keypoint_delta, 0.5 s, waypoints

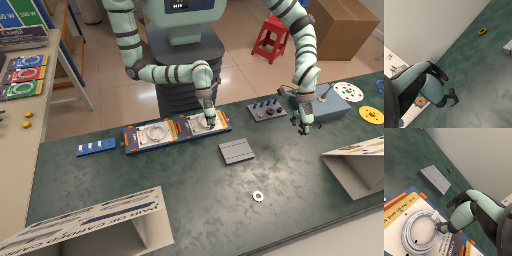R 83 652 509, 0 100 0, 28 0 -96, 29, tips 13 11 104, 13 68 105, 6 36 62. L 415 616 452, 0 100 0, -29 0 96, 12, tips 14 -22 91, 14 -57 92, 5 -37 62. Base. Camera 723, 2 81 59, 100 -2 0

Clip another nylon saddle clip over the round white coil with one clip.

R308493464498501504500501495t500499500i500501500m500500501 L499500500500500504502500496t500500500i500500500m500500500 B500500500
